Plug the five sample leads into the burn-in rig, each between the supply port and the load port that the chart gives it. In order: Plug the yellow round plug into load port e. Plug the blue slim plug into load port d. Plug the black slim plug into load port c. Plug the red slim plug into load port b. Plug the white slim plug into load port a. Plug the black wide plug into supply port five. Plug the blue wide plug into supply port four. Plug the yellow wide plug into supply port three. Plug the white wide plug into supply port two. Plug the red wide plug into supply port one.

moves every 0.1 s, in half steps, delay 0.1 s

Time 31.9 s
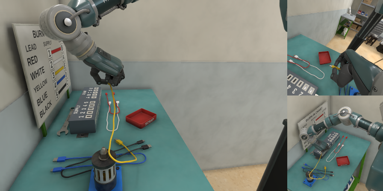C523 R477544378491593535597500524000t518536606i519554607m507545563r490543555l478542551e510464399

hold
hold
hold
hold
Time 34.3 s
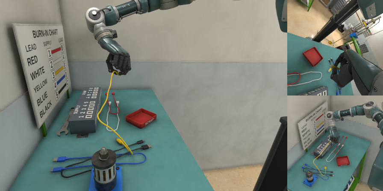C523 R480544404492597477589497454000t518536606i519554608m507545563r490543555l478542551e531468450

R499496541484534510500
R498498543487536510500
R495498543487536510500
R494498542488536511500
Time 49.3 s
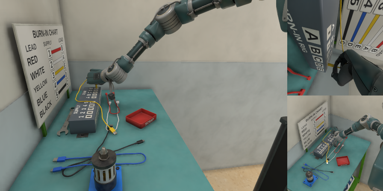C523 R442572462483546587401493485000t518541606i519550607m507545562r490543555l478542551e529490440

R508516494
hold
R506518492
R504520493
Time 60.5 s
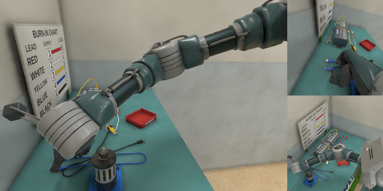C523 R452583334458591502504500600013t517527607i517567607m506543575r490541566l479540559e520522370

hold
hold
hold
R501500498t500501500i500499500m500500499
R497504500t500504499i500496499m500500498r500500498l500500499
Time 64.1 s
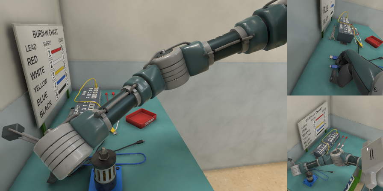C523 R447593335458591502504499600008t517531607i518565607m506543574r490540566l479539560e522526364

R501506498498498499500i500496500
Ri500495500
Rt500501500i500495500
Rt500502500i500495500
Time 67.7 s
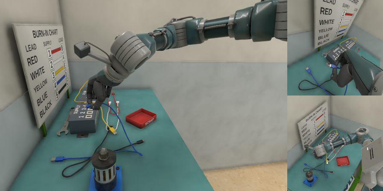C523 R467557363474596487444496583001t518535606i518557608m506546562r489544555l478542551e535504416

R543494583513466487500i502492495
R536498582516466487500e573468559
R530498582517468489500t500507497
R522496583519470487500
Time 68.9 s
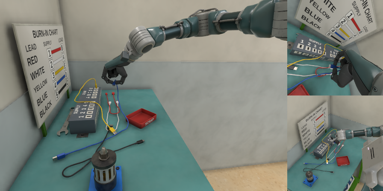C523 R474556418499596527404491527000t517536606i521556607m506546562r489544555l478542551e567493440

R464498561535480495500t504516490
R460500558534482497500
R457500558534482500500
R455502554536484501500e473504488
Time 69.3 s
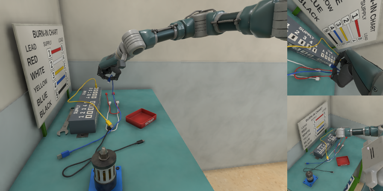C523 R464556432496587550401490510000t517535607i520555607m506546562r489544555l478542551e564495439

R455504551536486501500
R455506548537486502500
R457512545537486502500t503517488i501487492
R458516541537488505500
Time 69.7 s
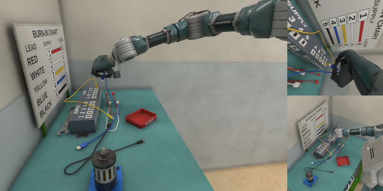C523 R454557443490571570401488497000t517535607i520555607m506546562r489544555l478542551e557496436

R461518538537490505500
R467522533539490506500
R473524529538490508500
R481526520533492507500
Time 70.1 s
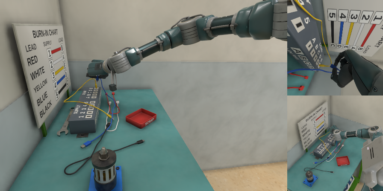C523 R446561451483552584402487487000t517535607i520555607m506546562r489544555l478542551e552500432

R488528511529494506500t504516490i501489494
R496532502519496505500t504515490i501490495
R501532498t503511493i500494498e483518483
R504518498502500501500t502509494i499496499
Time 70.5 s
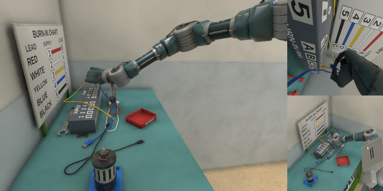C523 R443567453477536590403486481000t519535607i522555607m506546562r489544555l478542551e548506428

R503504500i497495498
Ri500496498
hold
hold
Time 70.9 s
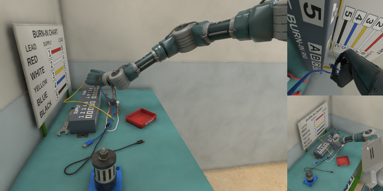C523 R443568453477536591403486481001t518535607i519556607m506546562r489544555l478542551e547507427

R503494497
R503488497
R501482498
R503480500
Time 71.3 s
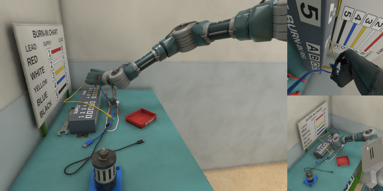C523 R443567453477536591403486481001t519535607i519556607m506546562r489544555l478542551e547507427

R506486499492506504500
R510494498482512509500
R514496496477514512500
R519498495473516514500
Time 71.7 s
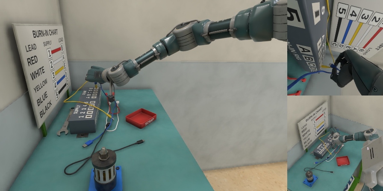C523 R444566453481542589403481488001t519535607i519556607m506546562r489544555l478542551e548506428

R527496496470518517500
R529498493470518517500
R534496494472516518500
R535498493472516518500
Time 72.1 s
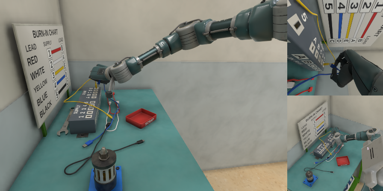C523 R451566452485560578406467507001t519535607i519556607m506546562r489544555l478542551e552504431

R536496494472516518500
R538498492472516518500
R542498493472516518500
R542498493470516517500
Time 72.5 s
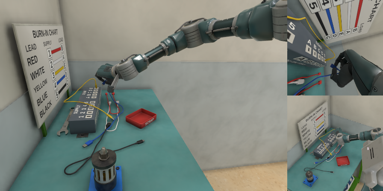C523 R457567450485572568412459523001t519535607i519556607m506546562r489544555l478542551e557503434

R543498492470516517500
R545498490469516516500
R545498490470516514500
R545498493468516513500
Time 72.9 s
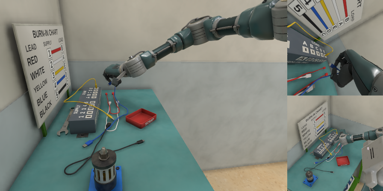C523 R466567448482583552421456543001t519535607i519556607m506546562r489544555l478542551e564500438

R542498493467514511500
R542496493468514510500t502509493i500496499
R540498492467516509500
R538500492467516509500
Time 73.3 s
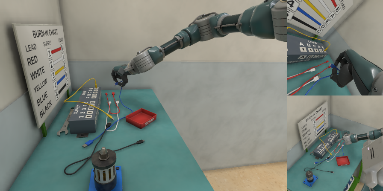C523 R476567446480593531431464563001t519535606i519556608m506546562r489544555l478542551e573495442

R535500493467516509500
R534504494468516510500
R531508494468516510500
R529516493468516510500
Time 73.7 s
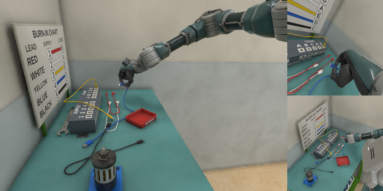C523 R481568445476596514440474576001t519536606i518557608m506546562r489544555l478542551e578492444

R528522495468516510500
R527528496470518511500
R522536495468518513500
R519544495471518513500
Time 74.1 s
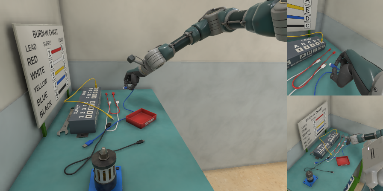C523 R487575443468594493454491588001t519536606i518557608m506546562r489544555l478542551e583490445

R515550497475516511500
R508554496481512510500
R505550497489508507500
R503538497t500508495i501494498
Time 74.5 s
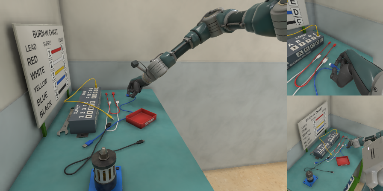C523 R488586442460590483462501593001t519536606i518557608m506546562r489544555l478542551e580492444

R503520497
hold
R503498500
hold
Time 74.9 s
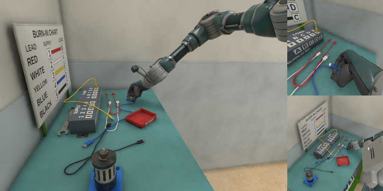C523 R488589442460590483463501593001t518536606i518557609m506546562r489544555l478542551e579493444

hold
hold
R502502517500506500500
R505506535500514500500
R506508546502518501500
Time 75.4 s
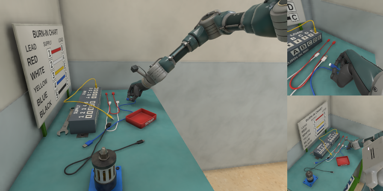C523 R488589445460590484465501594001t518536606i518557609m506546562r489544555l478542551e579494444

R504508545502518501500
R504508542502516501500
R505506535500514500500
R505502519500510500500
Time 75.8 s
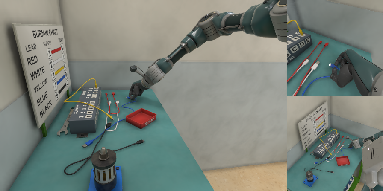C523 R489591455457590490477500597001t518536606i518557609m506546562r489544555l478542551e578495444

hold
R503498500t501508496i501493496
hold
hold
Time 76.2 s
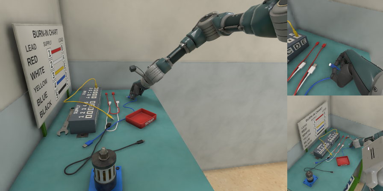C523 R489591456457590491480500598001t518536606i518557608m506546562r489544555l478542551e577495444

R501502498
R501506498
R503508497
R503506497
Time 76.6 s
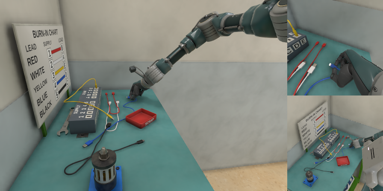C523 R489592457457590491480500598001t518535606i518557608m506546562r489544555l478542551e577496443

R503506497
R501504498
R501502498
hold
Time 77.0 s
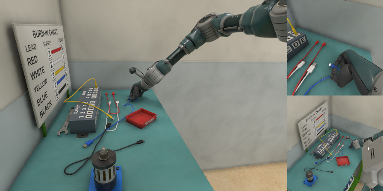C523 R489594457457590491480500598001t518535606i518557608m506546562r489544555l478542551e576496443

hold
Rt500507496i501494497
Rt500503499i500498499
Rt500499500i500501500
hold
R504500498t500498500i500502500
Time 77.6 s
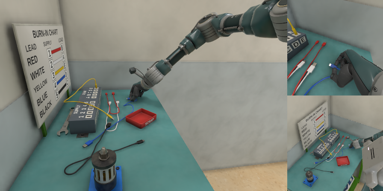C523 R489594457457590491480500598002t518535606i518558609m506546562r489544555l478542551e576496443

Rt500497500i500502500
Rt500494502i499505500m500500501r500500501
R501498498t499494501i499506499m500499505r500499502l500499501
Rt499497500i499504499m500498507r500498506l501498505
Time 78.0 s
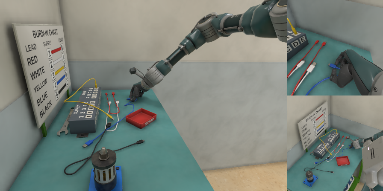C523 R489594457457590491480500598008t519530607i518562609m506545563r490543556l478542551e576496443

Rt499500499m500498507r500498507l501497505
Rt500501500m500499507r500499505l501499506
Rr500501503
Rr500500502l500500503
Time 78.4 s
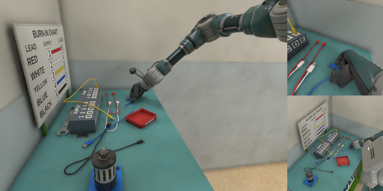C523 R489594457457590491480500598010t518529606i517565608m506543573r490542563l479539558e576496443

Rr500500502
Ri500499500m500500501
Rr500499501
hold
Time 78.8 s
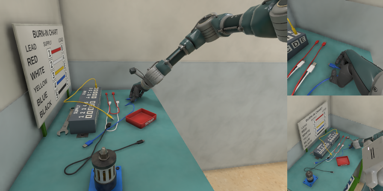C523 R489594457457590491480500598010t518529607i518565608m506543574r490541565l478539559e576496443

Rr500499501
hold
R501496498
R498496499499504504500
R496496499499508507500
R494498498499506507500
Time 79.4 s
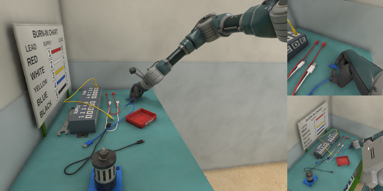C523 R489594457456589491481500598009t518529606i518565608m506543574r490540566l478539559e576496443

R493498499
R496500499
R498502499500502500500
R501504498
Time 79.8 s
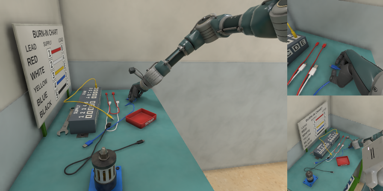C523 R487594457453588492484500599009t518529606i518565608m506543574r490540566l478539559e575497443

R501504498
hold
hold
hold
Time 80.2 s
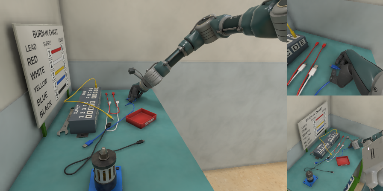C523 R487594457453588493485500599009t518529606i518564608m506543574r490540566l478539559e575498443

Rt500505500i501495500
R503504497
R503506497
Ri500495500
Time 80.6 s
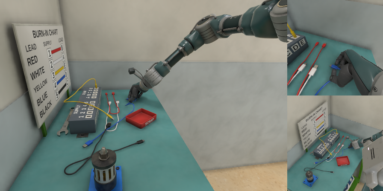C523 R487594457453588493485500599005t518531607i518561608m506543574r490540566l478539559e575498443

hold
Rt499503500i500496501
R501506498t499502499i500498499
Rt500506497i501494497m500500498r500500498l501500498
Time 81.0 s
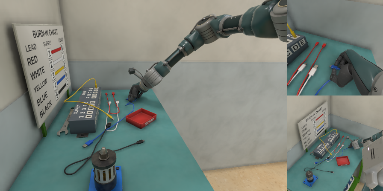C523 R487594457453588493485500599002t518533607i518557608m506543574r490540566l478539559e574498443

Rt500511495i502491495m500500497r500500497
R503506497m500500497l501501497
Rt500510495m500500497r500500497
Rt500510495i501491495m500500497r500500497l501501498
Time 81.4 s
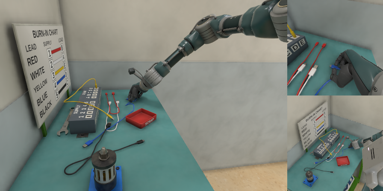C523 R487595457453588493485500599001t519534606i519557607m506543571r490540563l479539557e574498443

Rt500512494i502489494m500500497l500500498
R503500497t501516491i503485491m500500497r500500497l500500498
R503494497t501517491m500500497l500500498
R503488497m500500497r500501497l500501498
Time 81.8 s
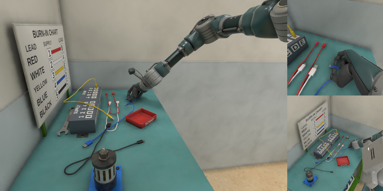C523 R487595457453588493485500599001t519534606i523557607m507543568r490540560l479540554e574498443

R503476497t501515492i502485492m500500497l500501498
R503454497503498500500t501511494i502489494r500501498l500501498
R501436498505494497500t500508496i501492496m500501498r500501498
R497426497512488489500l500501499
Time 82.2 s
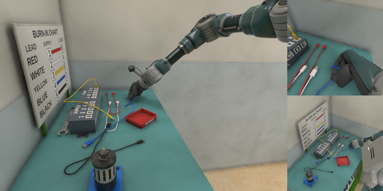C523 R487590457454588493484499599001t518534606i519556608m507543564r490541557l478541552e577496443

R491428498518482484500m500501499r500501499
R487436497523478482500i502492496m500501499r500502499
R483446496525478482500
R480456496527478483500
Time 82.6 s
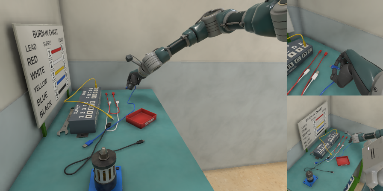C523 R485574457465594500470489595002t518534607i519556608m507545562r490543556l478542551e580491445

R477462494527478483500
R477470494527480483500
R475478492528480485500
R472484493528480485500
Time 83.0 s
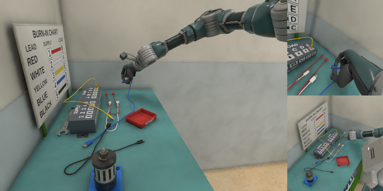C523 R480567456476596514454476585002t518534607i520556608m507545562r490543555l478542551e577493444

R470490493527480486500
R470494493527480486500
R468498492528480485500t502509495i501491495
R465498492528480485500t501508496i500492496
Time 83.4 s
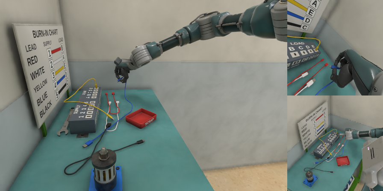C523 R473566456483594530439466571002t518534607i520556608m507545562r490543555l478542551e571497442

R464498493528480485500t501509495i500491495
R465498492528478485500
R464498490527478483500
R465498492525480482500t501508496i502492496
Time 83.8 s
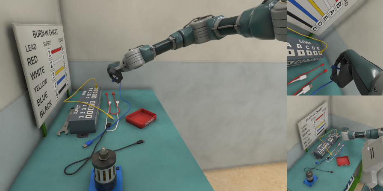C523 R466565455487588545426461555002t518534607i518556608m507545562r490543555l478542551e566500439

R465498492525480482500e466512482
R465498492524480481500t501510495i502491495e466506482
R465496492524480481500t501508496i501492496
R468498492524480481500
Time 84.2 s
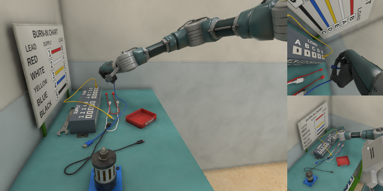C523 R458565455491580559414464537002t518534607i519556608m507545562r490543555l478542551e559502436

R471500491524478481500t501509495i501491495
R471500491524478481500t501512494i502489494
R474502494525480479500t500510495i501491495
R477506494525480479500t500512494i501489494
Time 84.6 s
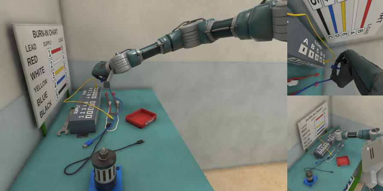C523 R451565454493570571405473517002t518534607i520556608m507545562r490543555l478542551e554504432

R477506494524478481500t501513493i500488492
R480508493524478484500t501509496i502491495
R484510494526478485500t501510495
R490512494524480486500t501509496
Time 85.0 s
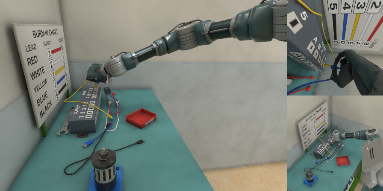C523 R446566453490558581401485498002t518534607i521556608m507545562r490543555l478542551e549506429

R494514495520482488500
R498516499514488493500
R501518498508494496500
hold
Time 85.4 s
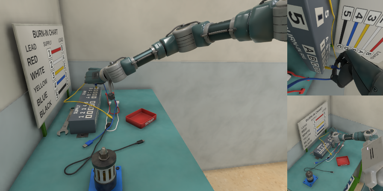C523 R443569453484546588401495484002t517534607i519556608m507545562r490543555l478542551e547508427

R503502497
hold
hold
R503504497498498499500
R502508494496498499500
